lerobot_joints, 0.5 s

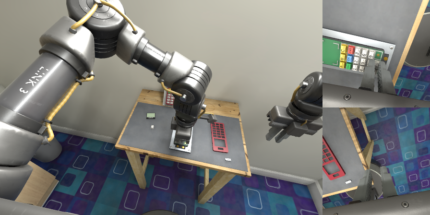R joints 121 45 -123 123 -70 13 -9, 447 -318 111, 0 0 -100, -13 -99 0, 18. L joints 108 -6 -116 104 -60 11 -74, 430 -16 40, 0 0 -100, -100 6 0, 8. Torso joints 607. Base. Camera 129 13 540, 67 11 -73, 17 -99 0
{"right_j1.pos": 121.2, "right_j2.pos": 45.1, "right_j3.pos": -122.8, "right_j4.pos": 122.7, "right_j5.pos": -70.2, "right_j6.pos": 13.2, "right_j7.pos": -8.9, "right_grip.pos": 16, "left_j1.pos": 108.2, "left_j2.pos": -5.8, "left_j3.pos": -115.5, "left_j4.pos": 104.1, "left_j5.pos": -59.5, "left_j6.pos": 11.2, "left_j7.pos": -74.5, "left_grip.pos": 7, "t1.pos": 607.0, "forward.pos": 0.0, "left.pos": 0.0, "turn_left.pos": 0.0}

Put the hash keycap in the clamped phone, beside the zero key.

{"right_j1.pos": 121.2, "right_j2.pos": 45.1, "right_j3.pos": -122.8, "right_j4.pos": 122.7, "right_j5.pos": -70.2, "right_j6.pos": 13.2, "right_j7.pos": -8.9, "right_grip.pos": 16, "left_j1.pos": 108.6, "left_j2.pos": -5.6, "left_j3.pos": -115.2, "left_j4.pos": 104.4, "left_j5.pos": -59.7, "left_j6.pos": 11.5, "left_j7.pos": -74.1, "left_grip.pos": 16, "t1.pos": 607.0, "forward.pos": 0.2, "left.pos": 0.0, "turn_left.pos": 0.0}
